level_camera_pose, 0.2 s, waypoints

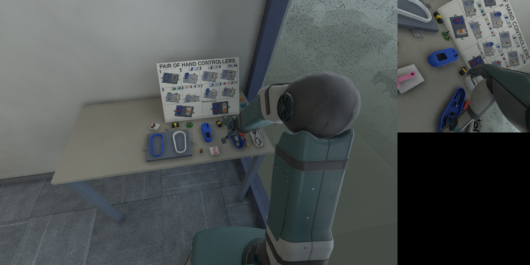R 154 644 551, 23 97 11, -35 -2 94, 96, tips 15 -26 115, 21 120 115, 4 120 116. Base. Head 4 49. Camera 689, 0 76 66, 100 0 0
R538661388523597511465498594096t500500500i500500500m500500500 B500500500 E500500

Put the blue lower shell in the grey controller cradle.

R545661387528595514462497593096
